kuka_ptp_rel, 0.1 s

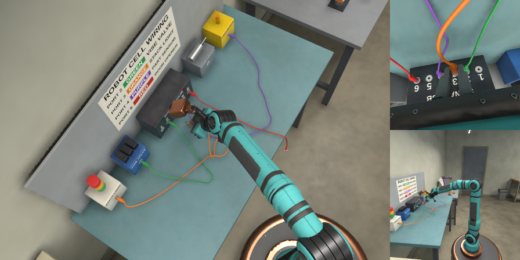R joints 30 -3 114 34 37 -52, 678 -274 905, 65 1 -76, -1 100 0, 12. Camera 236 185 2381, 26 -28 -92, -87 -48 -10

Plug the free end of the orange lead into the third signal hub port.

PTP_REL {A1 -0.46, A2 1.08, A3 -0.71, A4 -0.34, A5 -0.58, A6 0.65}
GRIP(0.2)
